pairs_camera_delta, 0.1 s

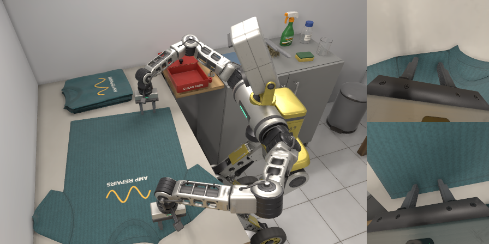R -178 -56 1461, 1 73 68, -98 15 -15, 49. L -49 357 1012, 1 73 68, -98 15 -15, 49. Base. Camera 1748, -1 -73 -68

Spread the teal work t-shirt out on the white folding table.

R: position x=+0 y=+3 z=+3 | L: position x=+0 y=+3 z=+3 | base forward=+0 left=+0 turn_left=+0.0
